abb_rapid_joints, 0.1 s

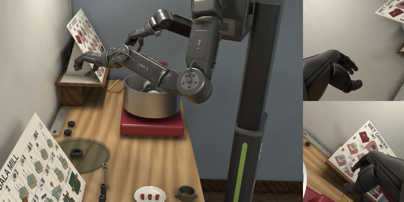R joints 24 31 -48 123 7 -74 36, 477 -67 292, 24 0 -97, 90 37 22, 20, tips 12 16 104, 13 62 105, 5 36 62, -8 34 56, -18 33 50. L joints -14 39 0 121 3 -34 36, 501 311 303, 58 0 -82, -82 0 -58, 22, tips 12 -22 104, 18 -57 106, 3 -57 106, -11 -58 102, -23 -59 92. Torso joints 923. Base. Camera -246 1483 795, 34 -85 -40, -92 -39 5
T_ROB_R: MoveAbsJ [23.7,31.0,-48.0,123.0,7.5,-73.5,35.9], vmax, fine, tool0;
T_ROB_R: g_MoveTo 20.1;
T_ROB_R: Set_thumb [12.5,16.3,104.4];
T_ROB_R: Set_index [12.7,61.9,105.0];
T_ROB_R: Set_middle [5.4,36.3,62.4];
T_ROB_R: Set_ring [-8.5,33.9,55.6];
T_ROB_R: Set_little [-17.7,33.0,49.8];
T_ROB_L: MoveAbsJ [-14.4,38.9,-0.4,121.2,3.1,-33.9,36.1], vmax, fine, tool0;
T_ROB_L: g_MoveTo 22.4;
T_ROB_L: Set_thumb [12.5,-21.8,104.2];
T_ROB_L: Set_index [18.2,-56.6,105.6];
T_ROB_L: Set_middle [2.8,-57.2,105.6];
T_ROB_L: Set_ring [-10.7,-57.6,102.5];
T_ROB_L: Set_little [-22.9,-59.1,91.9];
Set_torso [923.3];
Set_base [0.0,0.0,0.0];

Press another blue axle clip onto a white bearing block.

T_ROB_R: MoveAbsJ [26.9,39.4,-46.8,116.8,21.5,-68.5,24.4], vmax, fine, tool0;
T_ROB_R: g_MoveTo 20.2;
T_ROB_R: Set_thumb [12.6,16.2,104.4];
T_ROB_R: Set_index [12.6,61.7,105.0];
T_ROB_R: Set_middle [5.4,36.3,62.6];
T_ROB_R: Set_little [-18.2,33.0,49.8];
T_ROB_L: Set_index [18.1,-56.3,105.5];
T_ROB_L: Set_middle [2.9,-56.9,105.5];
T_ROB_L: Set_little [-23.5,-59.2,91.9];
Set_base [-0.1,-0.1,0.0];
